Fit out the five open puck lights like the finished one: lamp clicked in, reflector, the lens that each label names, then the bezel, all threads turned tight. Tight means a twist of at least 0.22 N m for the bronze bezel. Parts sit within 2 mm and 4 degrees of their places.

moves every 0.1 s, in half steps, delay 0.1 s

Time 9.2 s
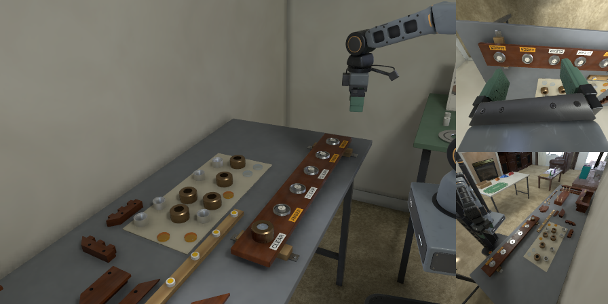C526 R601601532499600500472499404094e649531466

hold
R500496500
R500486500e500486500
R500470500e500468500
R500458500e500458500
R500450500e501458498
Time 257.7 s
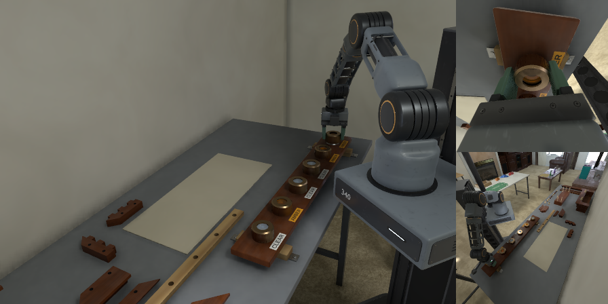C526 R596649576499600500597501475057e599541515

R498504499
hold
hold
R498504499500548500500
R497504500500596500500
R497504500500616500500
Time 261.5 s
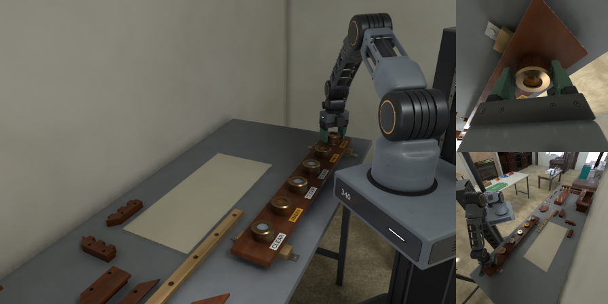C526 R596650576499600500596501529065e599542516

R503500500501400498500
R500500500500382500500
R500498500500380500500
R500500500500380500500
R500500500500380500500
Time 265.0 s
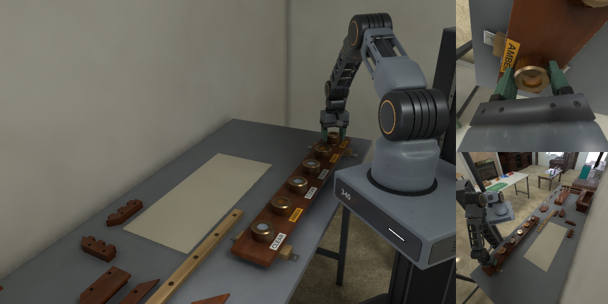C526 R596650576499600500400499504057e599542516

R500498500500620500500
R500498500498620499500
R500498500498620499500
R500498500498620499500
R500498500498618499500
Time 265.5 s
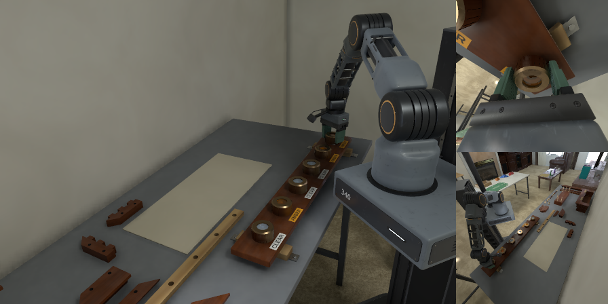C526 R596650576499600500460500592057e599542516

R500498500498620499500
R500498500498620499500
R500498500498620499500
R500498500498620499500
R500498500498612499510
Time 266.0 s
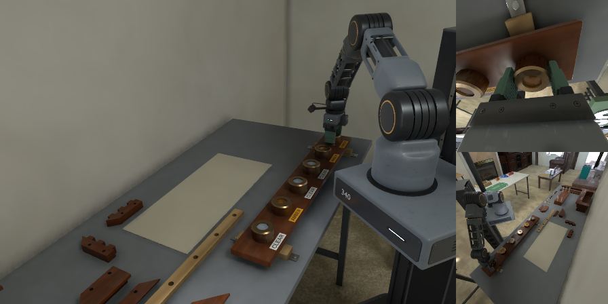C526 R596650576499600500565500576057e599542516

R500498500500574500508
R500498500500532500500
hold
hold
hold
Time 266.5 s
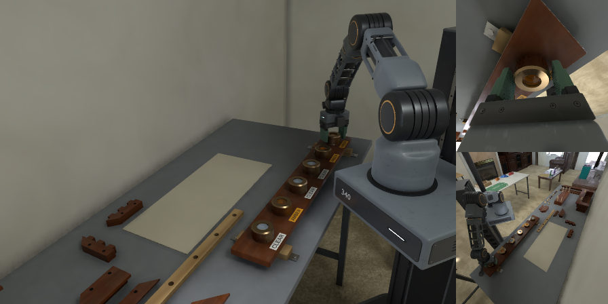C526 R596650576500600500596500529065e599542516

hold
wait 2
R500500500500450500500
R500502500500400500500
R500500500500382500500
R500500500499382502500
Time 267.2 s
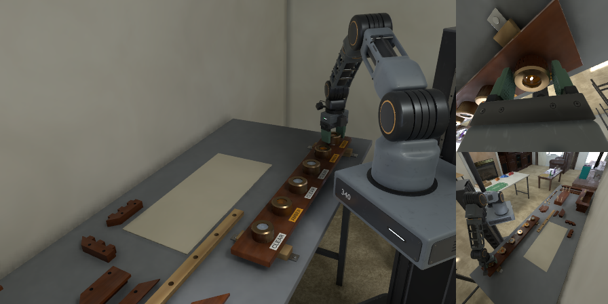C526 R596650576500600500579500561065e599542516

R500500500499380502500
R500500500500380500500
R500500500502380501500
R498500499500380500500
R500500500500380500500
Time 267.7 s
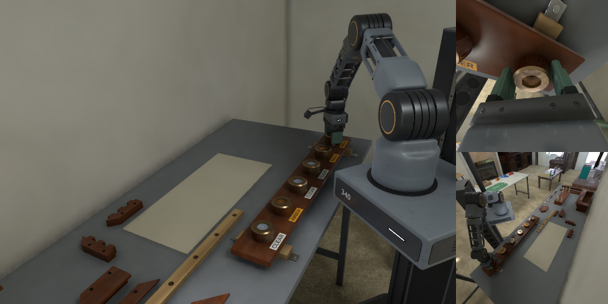C526 R596650576499600500480500598065e599542516

R500498500500380500500
R500498500500380500500
R500500500500380500500
R500500500499382502500
R500500500499382502500
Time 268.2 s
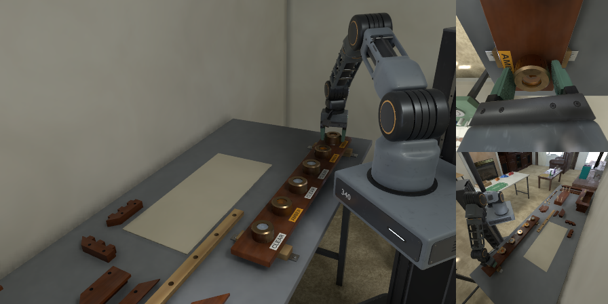C526 R596650576500600500403500524065e599542516

R500500500500380500500
R500500500500380500500
R500500500500380500500
R500500500500380500500
R498500499500380500500
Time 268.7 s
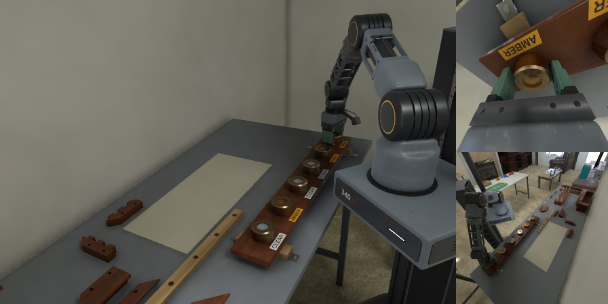C526 R596650576499600499436499423065e599542516

R498500499500380500500
R500500500500380500500
R500500500500388500488
R500500500500426500500
R501500498500478500500
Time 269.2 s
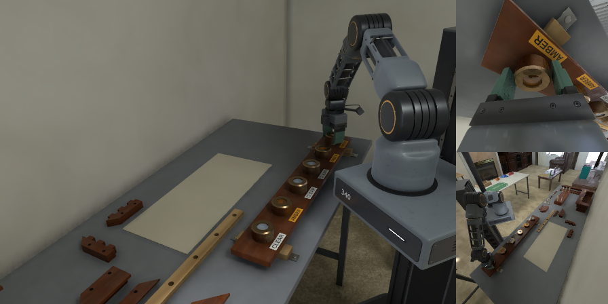C526 R596650576500600500539500408065e599542516

R501498498500542500500
R500500500500592500500
R500500500500616500500
R500500500500620500500
R500500500500620500494
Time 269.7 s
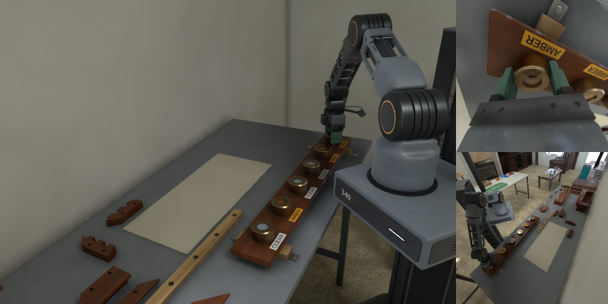C526 R596650576500600500496499400057e599542516

R500500500500620500500
R500500500500620500500
R500500500500620500500
R500500500500620500500
R500500500501620498500
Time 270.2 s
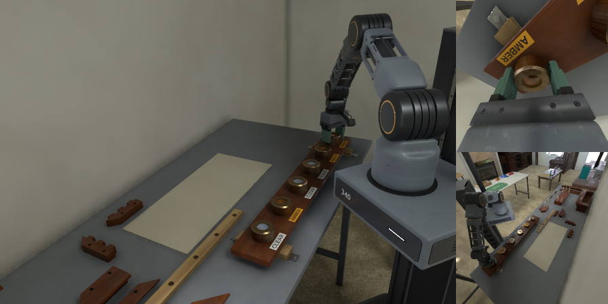C526 R596651576499600500408499460057e599542516

R500500500501620498500
R500500500498620499500
R500500500498620499500
R500500500498620499500
R500500500500620497500
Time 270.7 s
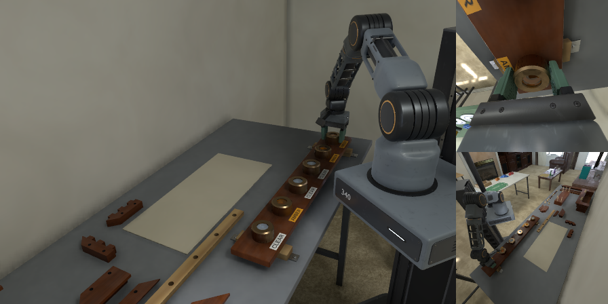C526 R596651576499600500424499565057e600542516

R500500500498620499500
R498500499498620499500
R498500499498620499500
R498500499498620499500
R499500502500620500500
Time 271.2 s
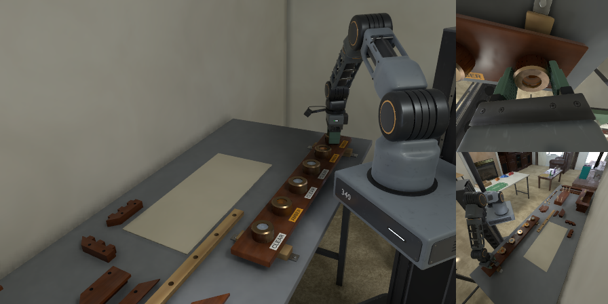C526 R596651576500600500526500597057e599542516

R499500502500620500500
R499500502500612500510
R499500502500572500508
R499500502500530500500
R499500502500508500500
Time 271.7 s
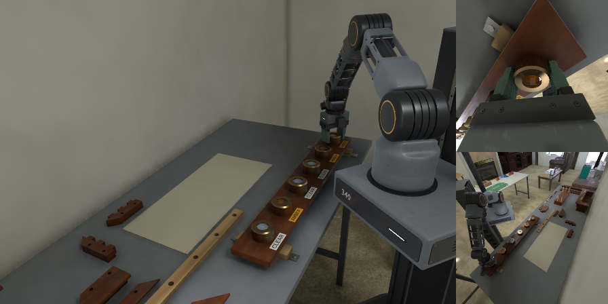C526 R596651576500600500594500533057e599542516

R499500502500502500500
hold
hold
hold
hold
R501498498500450500500
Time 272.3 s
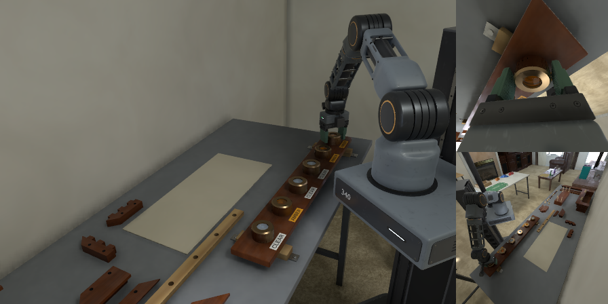C526 R596651576500600500596500529065e599542516

R501498498499400502500
R500498500499382502500
R500500500500380500500
R500500500502380501500
R500500500502380501500
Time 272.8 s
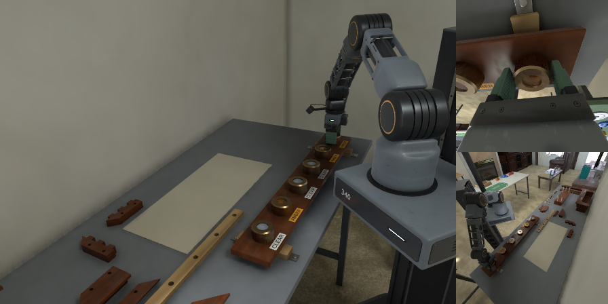C526 R596651576500600500535501594065e599542516

R500500500500380500500
R500500500500380500500
R500500500500380500500
R500500500500380500500
R498500499500380500500
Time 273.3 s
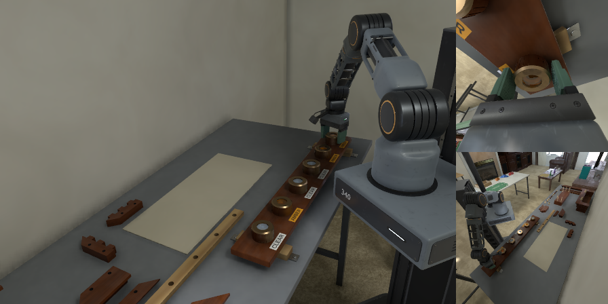C526 R596651576499600500431500572065e599542516

R498500499500380500500
R500500500500380500500
R500500500500382500500
R500500500500382500500
R500500500500380500500
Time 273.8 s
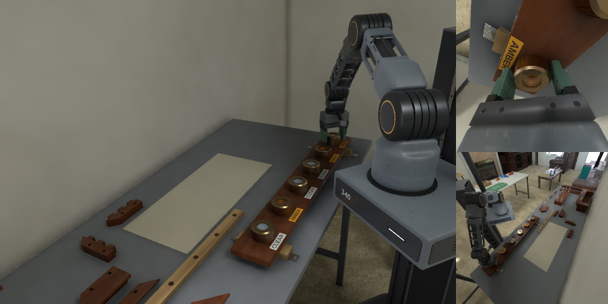C526 R596651576499600500405499469065e599542516

R500500500500380500500
R500500500500380500500
R500500500500380500500
R500500500500380500500
R500500500500380500500
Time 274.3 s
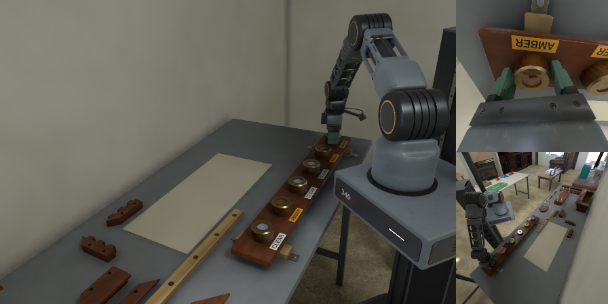C526 R596651576499600500487500401065e599542516

R500498500500388500487
R500498500500428500500
R500500500500476500500
R500500500500536500500
R500500500500584500500
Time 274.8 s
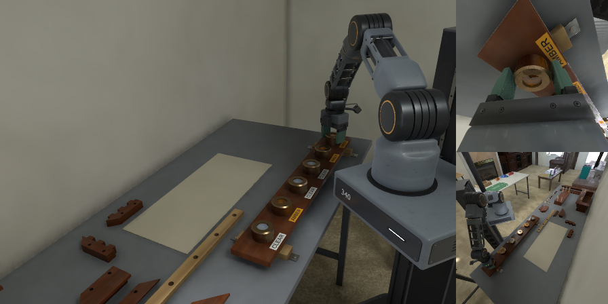C526 R596651576499600500546500411063e599542516

R500500500500606500500
R500500500500610500500
R500500500500610500500
R500500500500610500500
R500500500500610500500
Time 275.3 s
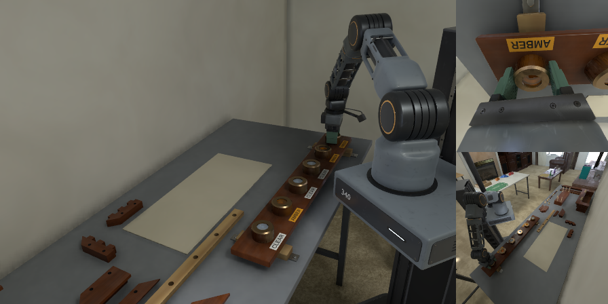C526 R596651576499600500452499412057e599542516

R500500500498610499500
R500500500498610499500
R500500500500610500500
R500500500500610500500
R500500500500610500500
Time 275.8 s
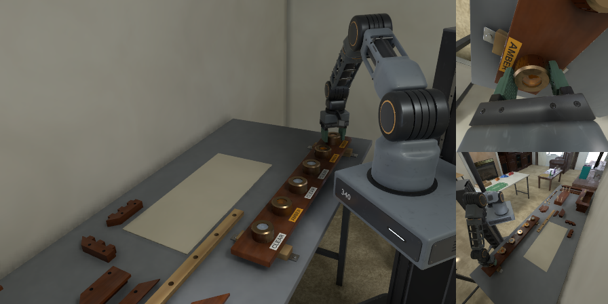C526 R596651576499600499400499496057e599542516

R500500500500610500500
R500500500498610499500
R500500500498610499500
R500500500498610499500
R500500500498610499500
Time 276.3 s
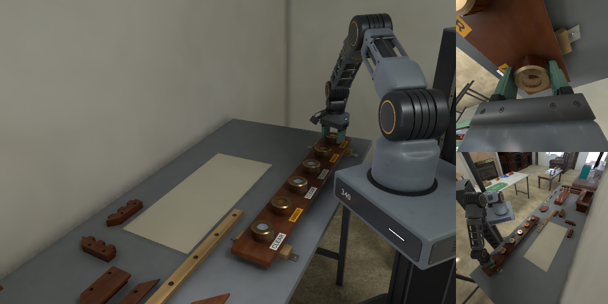C526 R596651576499600500445499583057e600542516

R500500500498606499500
R500500500498588499500
R500500500498566499500
R501500498498542499500
R500500500498524499495
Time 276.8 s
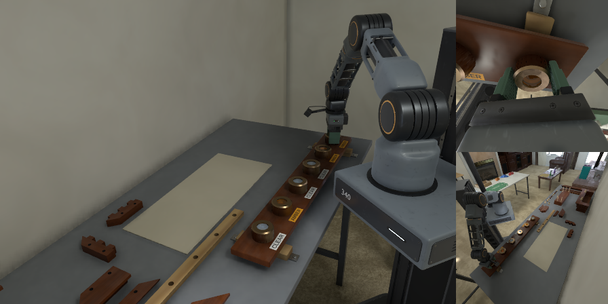C526 R596651576499600500518500598058e599542516

hold
R500500500
hold
R500500500500504500504
hold
hold
R500500500500502500513
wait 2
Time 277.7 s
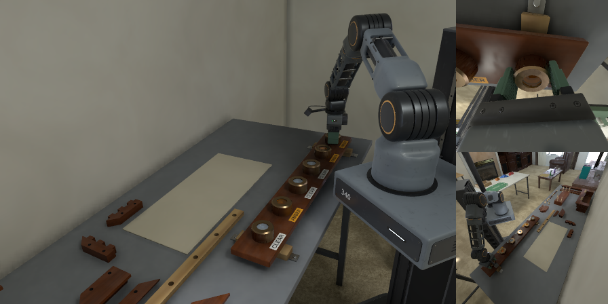C526 R596651576500600500525500597057e599542516

hold
hold
hold
R500496500
R500480500
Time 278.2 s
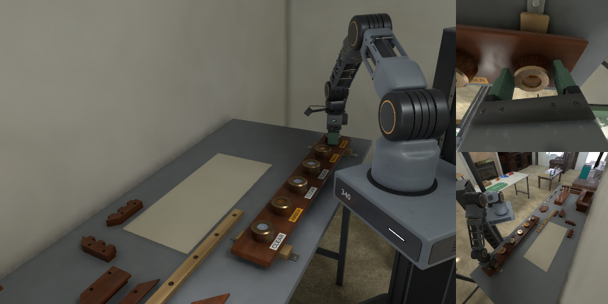C526 R596651576500600500526500597070e599542516

R500458500
R501438496
R500424490500500500524
R501420476
R502424461
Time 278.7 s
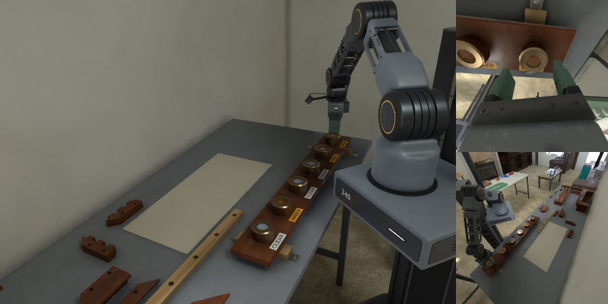C526 R596636575500600500526500597070e600534511

R503440450
R502458448
R502476458
R500486470
R501494483
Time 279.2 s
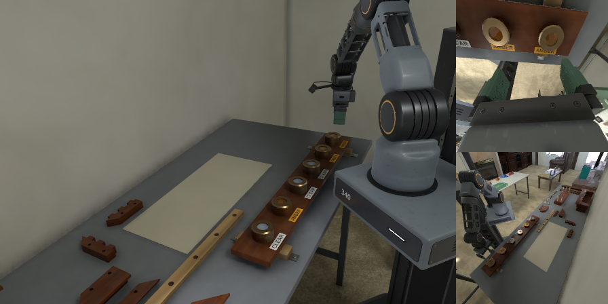C526 R597624562500600500526500597094e600520499

hold
hold
hold
hold
hold
